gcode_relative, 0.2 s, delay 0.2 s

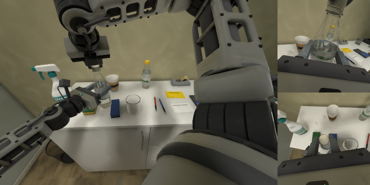R 477 -218 300, 60 -28 -75, -42 -91 0, 30. L 483 -229 193, 27 -96 0, -96 -27 -1, 61. Camera 99 -64 445, 54 -58 -61, -73 -68 0

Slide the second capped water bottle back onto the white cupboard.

T1 G91 G1 X0.0 Y0.0 Z0.0 A0.0 B0.0 C0.0 S0.0
T2 G91 G1 X0.1 Y-0.6 Z-0.1 A-0.1 B0.0 C-0.3 S86.5
